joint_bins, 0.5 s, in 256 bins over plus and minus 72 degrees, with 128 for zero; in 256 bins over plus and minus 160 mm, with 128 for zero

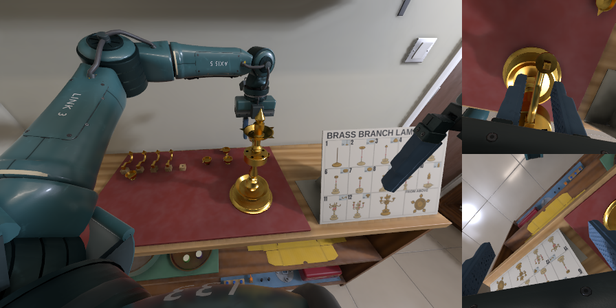R joints 139 43 -100 115 -48 97 -109, 320 -148 343, 0 0 -100, 0 100 0, 110. L joints 118 29 -113 78 -67 87 75, 539 172 230, 3 2 -100, 51 -86 0, 30. Torso joints 346. Base. Head 26 37. Camera 108 38 488, 72 35 -60, 44 -90 0

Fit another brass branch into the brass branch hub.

128 128 128 128 128 128 128 255 135 135 130 123 129 139 118 76 128 128 128 128 128 128
